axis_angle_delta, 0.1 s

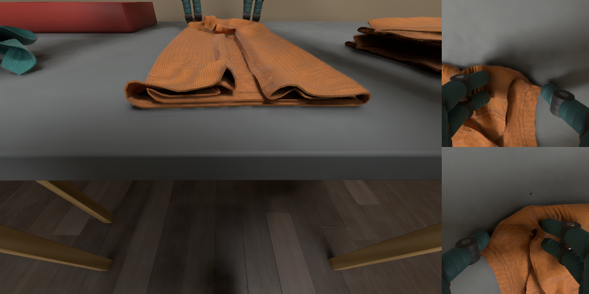R 685 -73 819, -6 5 -100, -100 -1 6, 55, tips 0 -37 145, 12 36 147, -12 35 146. L 684 64 819, -7 -6 -100, 100 1 -7, 55, tips 0 36 146, 12 -36 147, -12 -35 146. Base. Head 0 45. Camera 170 0 859, 71 0 -71, 0 -100 0

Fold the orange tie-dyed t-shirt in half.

right position: -0.3 0.0 -0.2; rotation: 0.25 0.94 -0.22 0.2; gripper: 4.6; thumb: 0.0 0.5 0.0; index: 0.0 -0.4 0.0; middle: 0.0 -0.4 0.0
left position: -0.2 -0.1 -0.2; rotation: -0.09 0.98 -0.15 0.2; gripper: 4.5; thumb: 0.0 -0.5 0.0; index: 0.0 0.6 -0.1; middle: 0.0 0.4 0.0
base: 0.0 0.0 0.0
